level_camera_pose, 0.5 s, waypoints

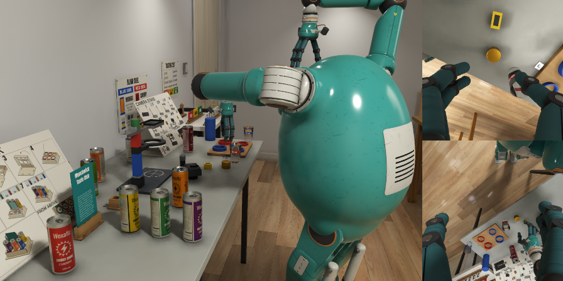R 369 61 1415, 0 100 0, -77 0 -64, 126, tips 0 -75 146, 12 74 147, -12 74 147. L 64 373 1514, 0 100 0, -21 0 98, 65, tips 0 42 145, 12 -41 146, -12 -41 147. Base. Camera 523, 0 25 97, 100 0 0
R592515604500600500423500436126t500500500i500500500m500500500 L516593629500600500479500598065t500500500i500500500m500500500 B500500500

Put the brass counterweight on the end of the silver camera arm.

L517610629499600501478499597065
